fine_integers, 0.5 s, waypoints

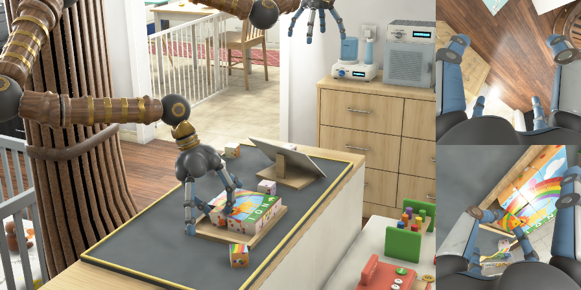R 609 -384 64, 38 0 -93, 92 -9 38, 38, tips 0 -28 179, 134 0 168, -1 29 180, -132 0 169. L 574 755 290, 0 0 -100, 0 -100 0, 195, tips 0 110 179, 110 0 179, 0 -110 179, -110 0 179. Base. Camera 1180 -1656 801, -38 85 -37, 92 39 -4
60854,-38410,6385,21031,19261,4100,3762,0,-2814,17908,13360,3,16792,-69,2909,17970,-13183,5,16855,57416,75476,28974,-31402,8,29,19540,0,10971,17885,10982,1,17879,0,-10981,17880,-10982,0,17879,0,0,0

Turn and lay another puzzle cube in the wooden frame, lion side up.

62180,-38489,6402,21037,19258,4104,4871,0,-3400,17919,14028,4,16286,-69,3442,17973,-13983,6,16255,57431,75477,28957,-31409,7,47,19540,0,10971,17885,10982,1,17879,0,-10981,17880,-10984,0,17878,1,13,0
